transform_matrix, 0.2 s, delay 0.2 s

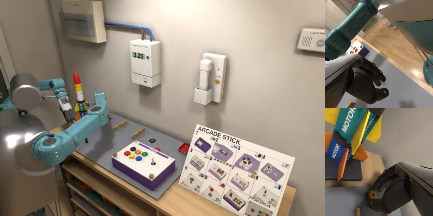R 662 118 37, 0 0 -100, 67 74 0, 28, tips 15 25 125, 23 68 125, 7 68 126. L 387 76 143, 0 0 -100, 18 98 0, 15, tips 15 -32 124, 24 -62 125, 6 -61 125. Base. Camera -238 -1089 842, 71 53 -46, 59 -80 -1
right matrix: -0.743 0.669 -0.003 0.662 0.669 0.743 0.001 0.118 0.003 -0.001 -1.000 0.037; gripper: 0.028; thumb: 0.015 0.025 0.125; index: 0.023 0.068 0.125; middle: 0.007 0.068 0.126
left matrix: -0.984 0.178 0.000 0.387 0.178 0.984 0.001 0.076 0.000 0.001 -1.000 0.143; gripper: 0.015; thumb: 0.015 -0.032 0.124; index: 0.024 -0.062 0.125; middle: 0.006 -0.061 0.125
base: 0.000 0.000 0.000

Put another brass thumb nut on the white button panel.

right matrix: -0.743 0.669 -0.001 0.662 0.669 0.743 0.001 0.118 0.001 0.000 -1.000 0.028; thumb: 0.015 0.026 0.125; index: 0.024 0.068 0.125
left index: 0.024 -0.061 0.126
